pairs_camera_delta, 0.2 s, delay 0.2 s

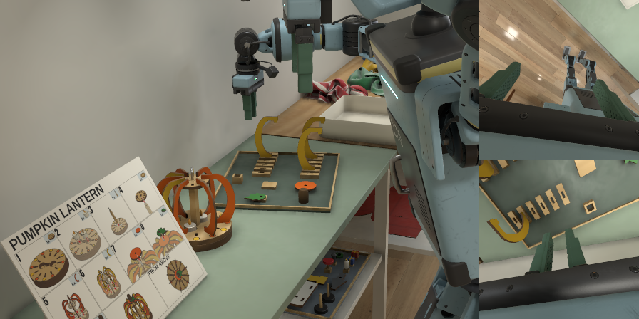R 31 -129 2057, 6 93 36, -41 35 -84, 20. L 95 -131 1102, 4 93 36, 0 -36 93, 110. Base. Camera 812, -5 -93 -36

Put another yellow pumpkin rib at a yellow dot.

R: position x=+39 y=-36 z=+71 rotation rx=-0.3 ry=-11.4 rz=-4.7 | L: position x=+0 y=+0 z=+0 | base forward=+0 left=+0 turn_left=+0.0
